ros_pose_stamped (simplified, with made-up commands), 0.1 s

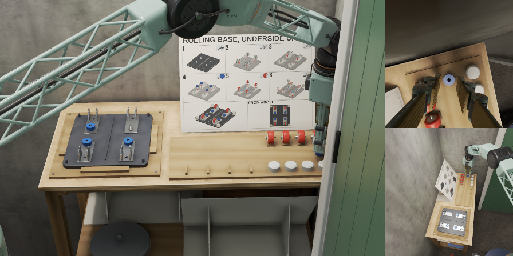R 529 -921 61, 0 0 -100, -92 38 0, 37. Base. Camera -916 -568 1145, 81 1 -58, 0 -100 -2
pose: {position: {x: 0.5293, y: -0.9211, z: 0.0610}, orientation: {x: 0.556, y: -0.831, z: 0.000, w: 0.000}}
gripper: {position: 0.0366}
base: {forward: 0.0000, left: 0.0000, turn_left: 0.000}

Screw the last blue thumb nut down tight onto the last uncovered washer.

pose: {position: {x: 0.5293, y: -0.9211, z: 0.0495}, orientation: {x: 0.560, y: -0.828, z: -0.001, w: 0.000}}
